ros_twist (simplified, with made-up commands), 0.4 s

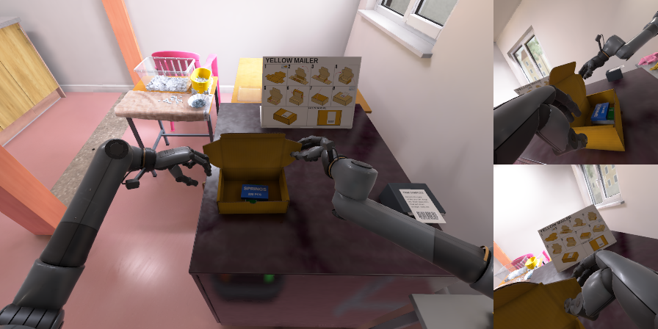R 637 -160 1019, 50 71 -50, 82 -58 0, 33, tips 16 22 123, 26 71 124, 6 71 124, -13 40 66. L 557 138 984, 1 -51 -86, -49 75 -45, 32, tips 17 -23 123, 26 -71 125, 6 -71 125, -13 -40 66. Base. Head 0 46. Camera 131 0 1476, 70 0 -72, 0 -100 0

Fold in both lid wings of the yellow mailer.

right_twist: {linear: {x: 0.000, y: 0.000, z: 0.000}, angular: {x: 0.00, y: 0.00, z: 0.00}}
right_gripper: {position: 0.033}
right_thumb: {thumb_x: 0.000, thumb_y: 0.000, thumb_z: 0.000}
right_index: {index_x: 0.000, index_y: 0.000, index_z: 0.000}
right_middle: {middle_x: 0.000, middle_y: 0.000, middle_z: 0.000}
right_ring: {ring_x: 0.000, ring_y: 0.000, ring_z: 0.000}
left_twist: {linear: {x: 0.013, y: 0.033, z: 0.021}, angular: {x: -0.20, y: 0.16, z: 0.34}}
left_gripper: {position: 0.032}
left_thumb: {thumb_x: 0.000, thumb_y: 0.000, thumb_z: 0.000}
left_index: {index_x: 0.000, index_y: 0.000, index_z: 0.000}
left_middle: {middle_x: 0.000, middle_y: 0.000, middle_z: 0.000}
left_ring: {ring_x: 0.000, ring_y: 0.000, ring_z: 0.000}
cmd_vel: {linear: {x: 0.000, y: 0.000}, angular: {z: 0.000}}
head: {pan: 0.00, tilt: 0.00}
